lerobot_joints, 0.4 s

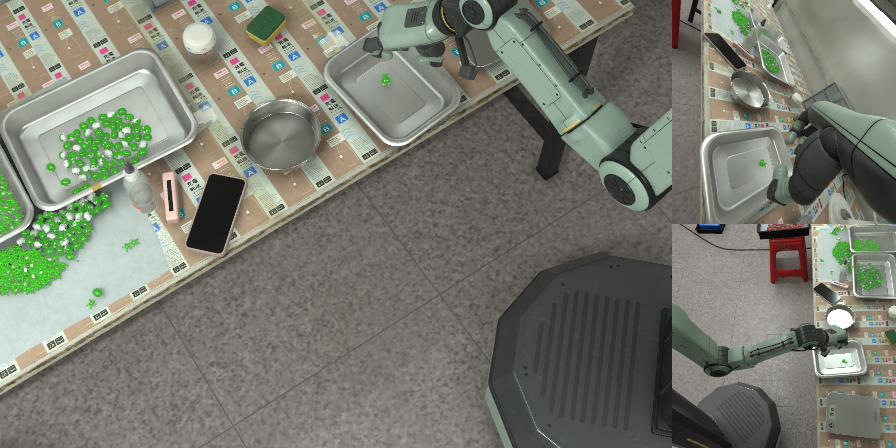R joints 36 6 106 15 -74 -40, 542 -269 150, 4 -21 -98, 100 2 4, 24, tips 22 27 128, 23 86 131, 8 52 89, -13 48 80. Torso joints 687. Camera 363 706 1597, 14 -40 -91, -98 -21 -6
{"j1.pos": 36.3, "j2.pos": 5.9, "j3.pos": 106.1, "j4.pos": 15.0, "j5.pos": -74.0, "j6.pos": -40.2, "grip.pos": 20, "thumb_x.pos": 22.1, "thumb_y.pos": 26.8, "thumb_z.pos": 128.5, "index_x.pos": 22.6, "index_y.pos": 86.3, "index_z.pos": 130.9, "middle_x.pos": 8.3, "middle_y.pos": 52.5, "middle_z.pos": 89.4, "ring_x.pos": -13.4, "ring_y.pos": 48.3, "ring_z.pos": 79.8, "t1.pos": 687.4}

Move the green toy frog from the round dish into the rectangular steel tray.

{"done": true}
